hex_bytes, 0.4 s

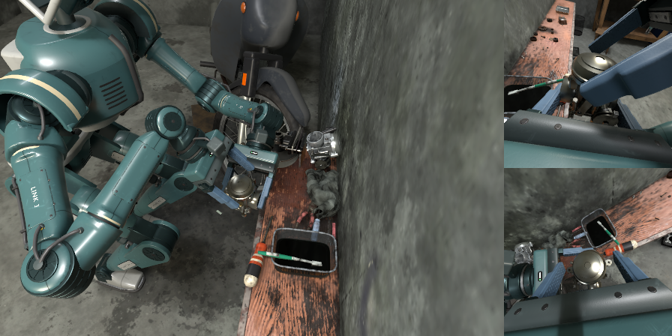R -21 554 497, 66 74 -6, -33 21 -92, 89. L -17 618 511, -29 51 -81, -94 1 34, 83. Camera 757, 1 71 70, 100 -1 0

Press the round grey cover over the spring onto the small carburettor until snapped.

8368057C180D78780B30F800800800800800800566
